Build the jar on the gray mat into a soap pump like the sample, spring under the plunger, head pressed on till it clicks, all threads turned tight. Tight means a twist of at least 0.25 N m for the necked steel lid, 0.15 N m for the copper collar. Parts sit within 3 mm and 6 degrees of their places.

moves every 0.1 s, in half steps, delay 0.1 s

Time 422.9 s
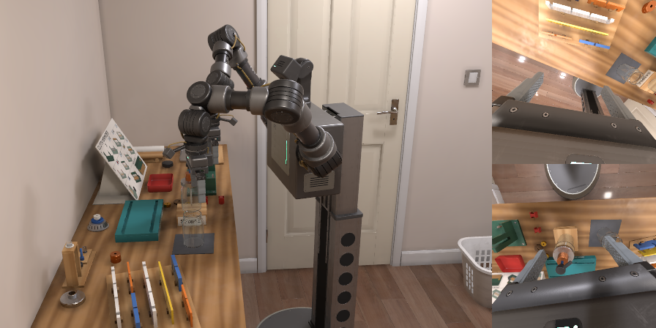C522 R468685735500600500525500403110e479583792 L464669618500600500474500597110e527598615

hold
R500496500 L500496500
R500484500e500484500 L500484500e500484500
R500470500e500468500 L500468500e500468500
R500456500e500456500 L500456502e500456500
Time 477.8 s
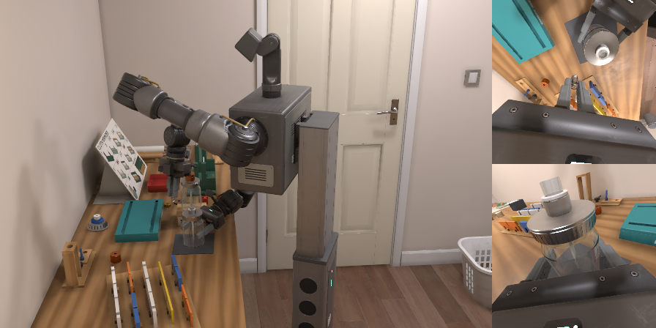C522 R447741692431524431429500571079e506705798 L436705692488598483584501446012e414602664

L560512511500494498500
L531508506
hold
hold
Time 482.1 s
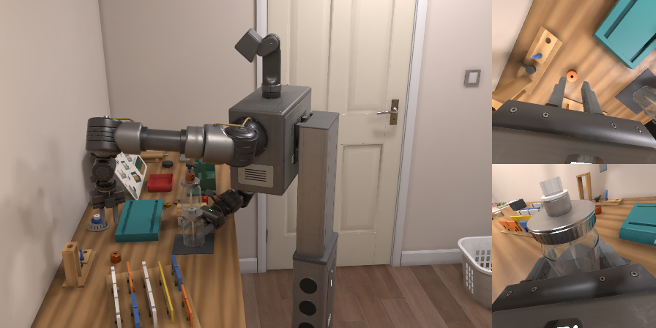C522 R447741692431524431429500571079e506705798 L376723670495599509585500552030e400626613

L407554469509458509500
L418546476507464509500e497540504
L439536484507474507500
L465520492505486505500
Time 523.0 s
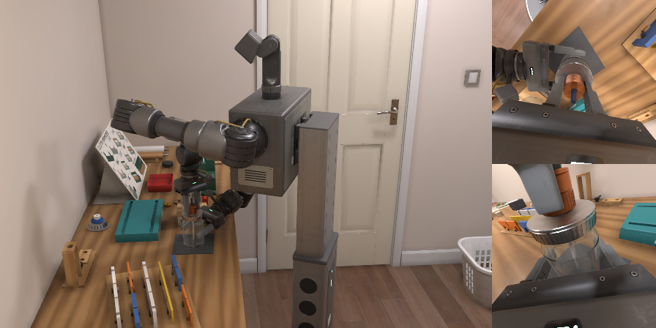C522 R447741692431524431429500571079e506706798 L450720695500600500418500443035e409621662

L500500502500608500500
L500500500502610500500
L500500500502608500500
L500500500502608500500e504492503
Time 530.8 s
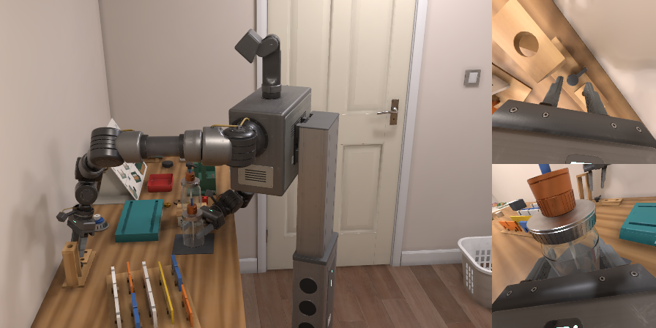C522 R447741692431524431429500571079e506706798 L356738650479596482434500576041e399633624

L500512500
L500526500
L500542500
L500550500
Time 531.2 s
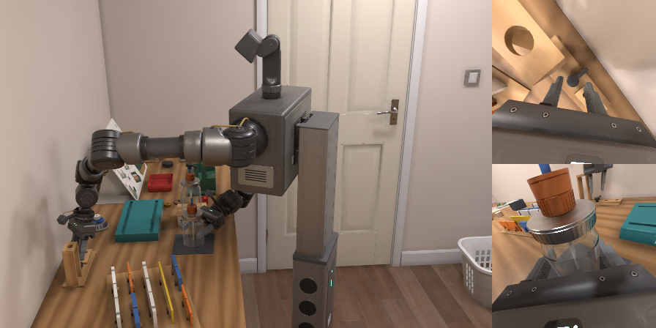C522 R447741692431524431429500571079e506706798 L356741650479596482434500576041e399635625

L500546500
L500534500
L500516502500500500500
L502506500
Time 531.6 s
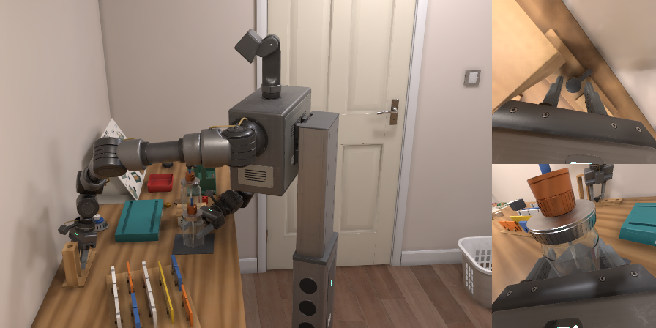C522 R447741692431524431429500571079e506706798 L356750650479596482434500576041e400642627

hold
L500500500500500500473
hold
hold
hold
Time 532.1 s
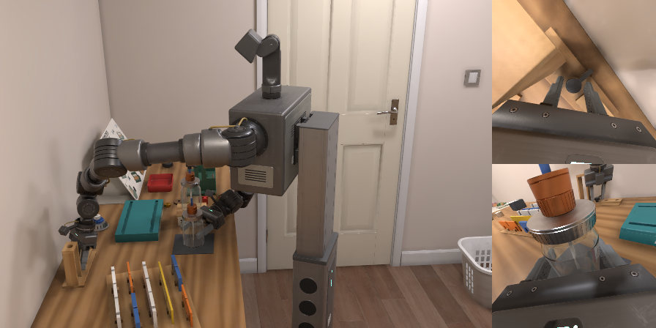C522 R447741692431524431429500571079e506706798 L356750650479596482434500576033e400643627

hold
hold
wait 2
L500480500
L502460500500498500500
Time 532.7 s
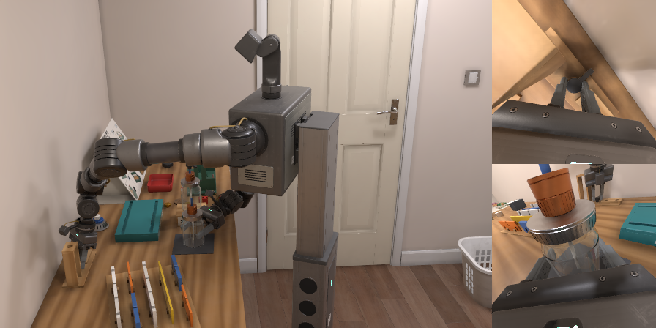C522 R447741692431524431429500571079e506706798 L356750650479596482434500576026e400643627

L513442504500494500500
L532436512500486500500
L557434521500474500500
L578438530500464500500
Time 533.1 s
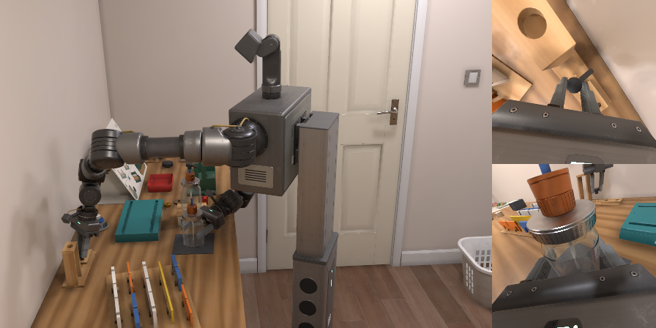C522 R447741692431524431429500571079e506706798 L360738652480596481429499571026e399635625

L589440535500458498500
L592442539500456498500
L594442538498456498500e505458536
L591442537498456498500e510436547
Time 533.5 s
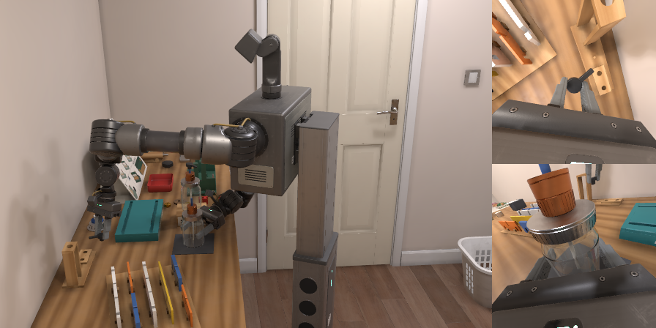C522 R447741692431524431429500571079e506706798 L378725659486596476412499547026e400627626

L593442537500456498500e514428547
L595440536500456498500e520424548
L596440538500456498500e519438540
L596442538500456498500e521444538
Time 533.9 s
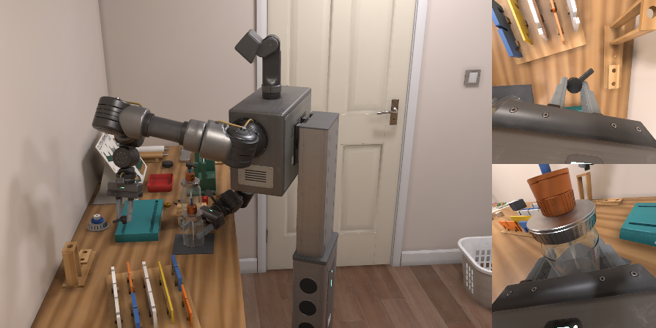C522 R447741692431524431429500571079e505706798 L400712668495596473401499514026e404610637

L596444538500454498500e523446535
L596448538500454498500e520458532
L600456542500454498500e516472530
L604464543500454498500
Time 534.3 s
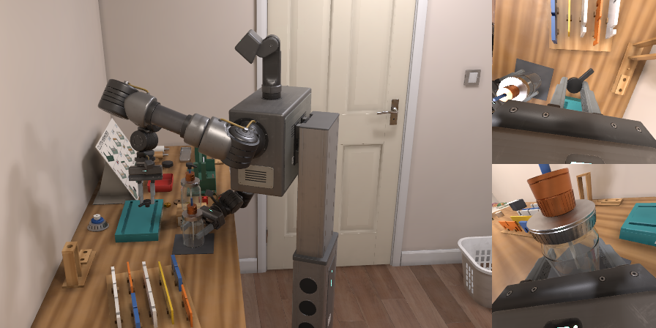C522 R447741692432524431429500571079e505706798 L417702674503596473401499486026e407602642

L607476547500454498500
L609488547500452498500
L609502547500452498500
L603510545500456498500
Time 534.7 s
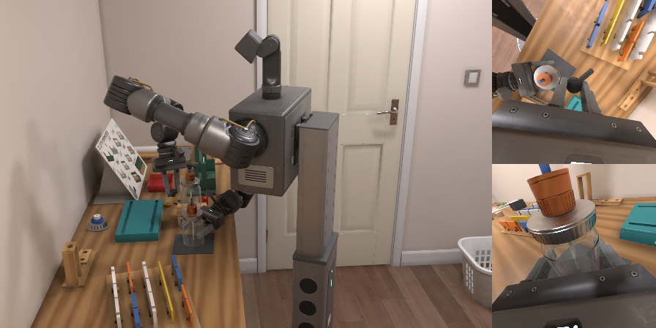C522 R447741692432524431429500571079e505706798 L439698684512596475411499455026e409601649

L581514536502466498500
L557514523502476498500
L530508512
L510502503500496500500
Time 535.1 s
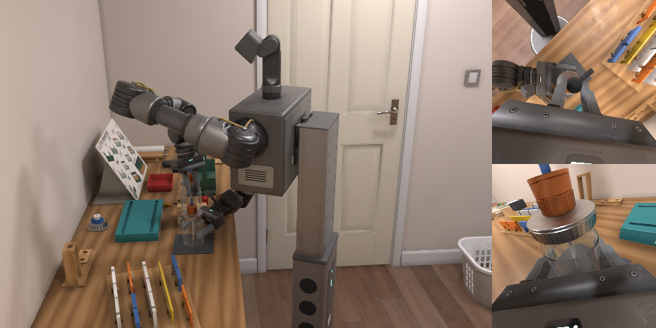C522 R447741692432524431429500571079e505706798 L454700690518596479423500436026e410607658

L500500502500498500500
L500500500
hold
hold
hold
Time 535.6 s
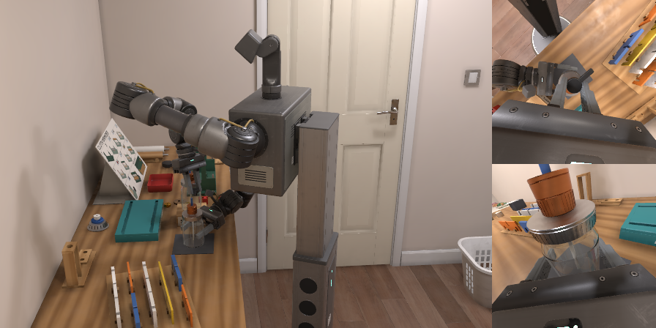C522 R447741692431524431429500571079e505706798 L454700690518596479424500435026e410607659

L493504507
L486508514
L482512520
L483514522e506504515
L488516516
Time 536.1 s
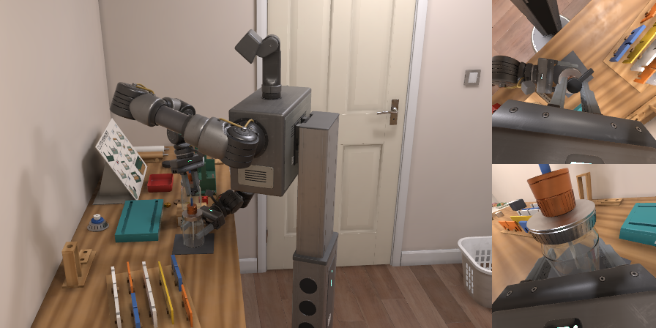C522 R447741692431524431429500571079e506706798 L452702693518596479424500435026e410608660

L495516507
L500516500
L500516498
hold
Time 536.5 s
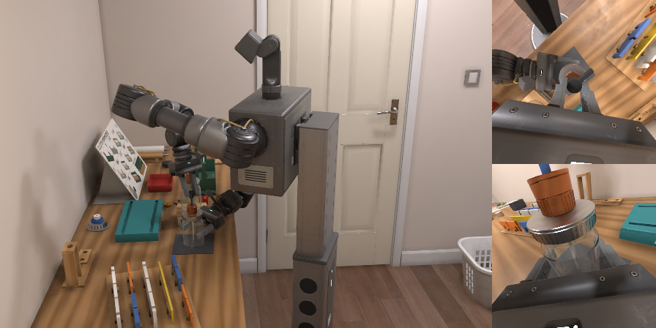C522 R447741692432524431429500571079e505706798 L450705695518596479424500435026e411610662

hold
L500502500
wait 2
L500508500
L500514500
L500518500
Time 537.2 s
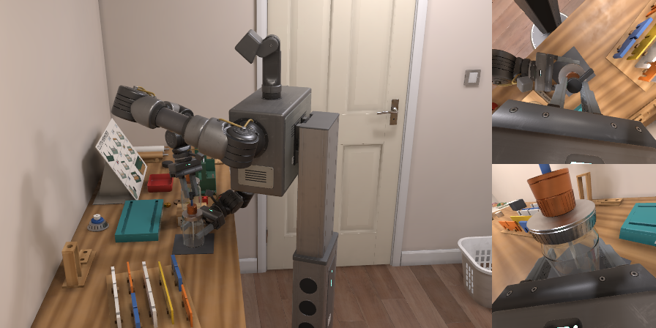C522 R447741692431524431429500571079e505706798 L450706695518596479424500436026e410611662

L502522498
L502524498
L501526496
L499526496
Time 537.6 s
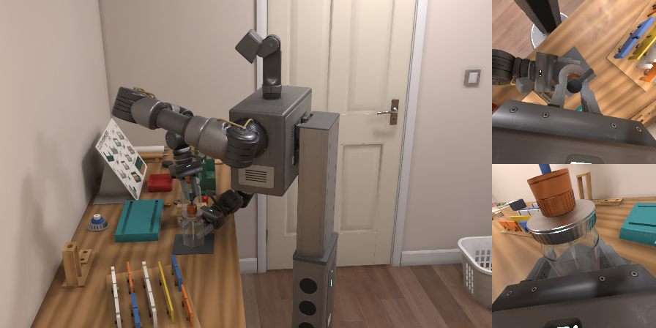C522 R447741692431524431429500571079e505706798 L451708695518596479424500435026e410612662

hold
hold
L499514496
L499508496
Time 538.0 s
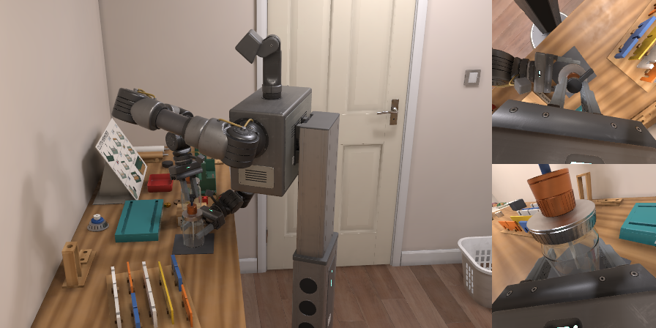C522 R447741692431524431429500571079e505706798 L451709695518596479424500435026e410613662

L499502496
L499498496
hold
R500498500500500500531 L502498498500500500522
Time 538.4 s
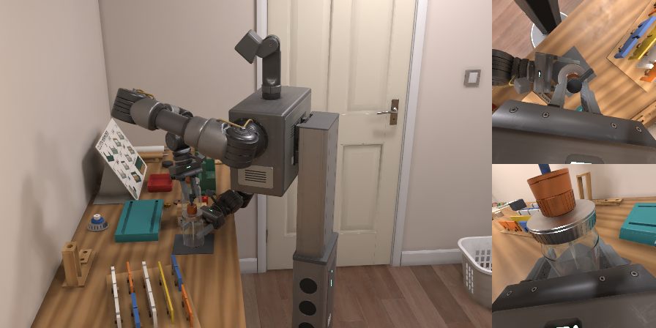C522 R447741692432524431429500571079e505706798 L451708694518596479424500435026e410613662

hold
hold
L500500500
hold
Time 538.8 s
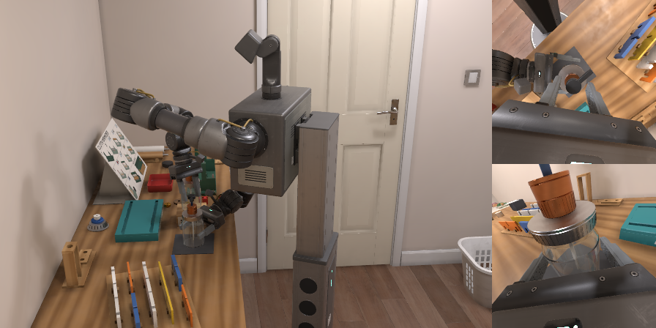C522 R447741692431524431429500571102e505706798 L451708694518596479424500435048e410613661

hold
R502502502 L500498500
R511498511 L500484500
R525492523 L500464500
R539484537 L500444500
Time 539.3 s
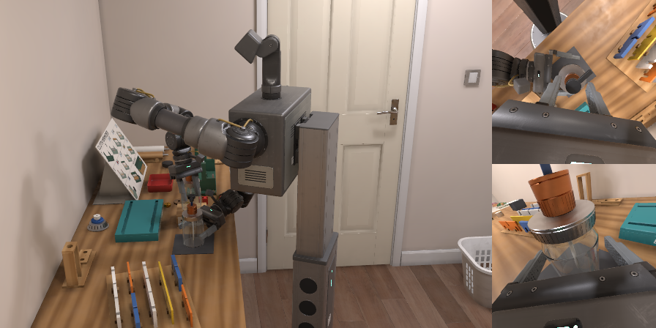C522 R448741692431524431429500571110e506706799 L451707694518596479424500436048e410612661

R546478547 L502430500
R546468549 L502422500
R544460545 L502424500e520436483
R542454541 L500438498e518446486
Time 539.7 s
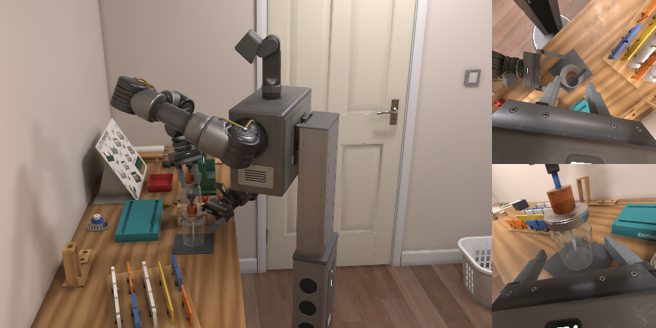C522 R456736701431524431429500571110e515702808 L451693694518596479424500436048e412602658

R537450538 L500452498e513464488
R530456530 L500474500
R521468522
R511482511
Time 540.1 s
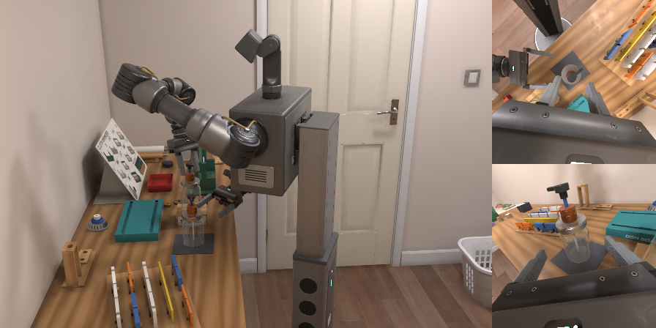C522 R464727709431524431429500571110e522695817 L451683694518596479424500435048e414593655

hold
R500500500
hold
hold
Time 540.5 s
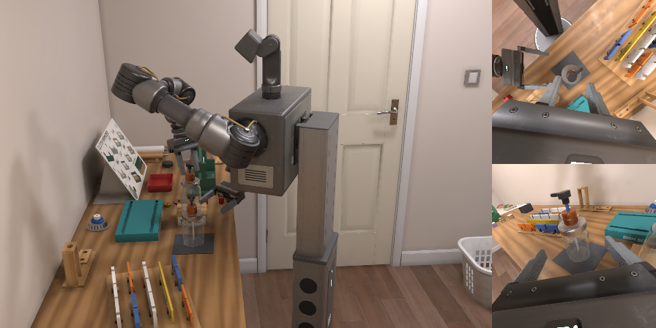C522 R466724711431524431429500571110e524694819 L451683694518596479424500435048e414593655

hold
hold
hold
hold
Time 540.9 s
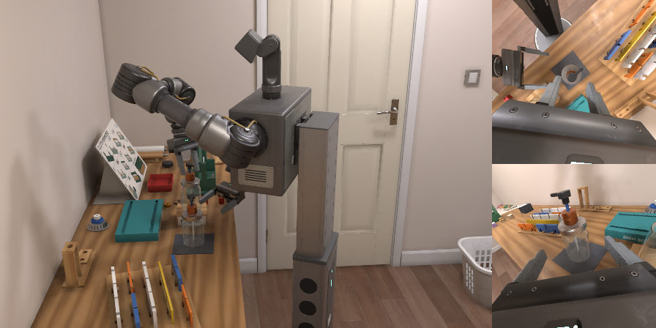C522 R466724711431524431429500571110e524694819 L451683694518596479424500435048e414593655

hold
hold
hold
hold
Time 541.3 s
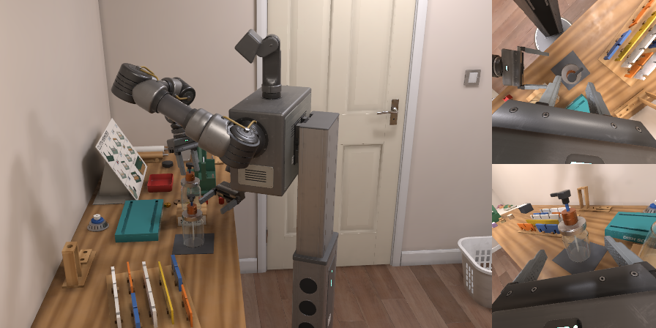C522 R466724711431524431429500571110e524694819 L451683694518596479424500435048e414593655

done
